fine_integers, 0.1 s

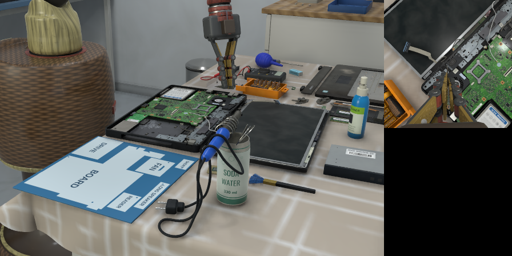R 542 -195 69, 11 -26 -96, -92 -39 1, 1. Base. Camera 416 -1443 457, 2 92 -39, 100 -2 1
54209,-19487,6893,24685,-16310,3524,149,0,0,0

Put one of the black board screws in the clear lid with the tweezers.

53967,-17978,8011,27446,-12331,3699,0,3,-10,0
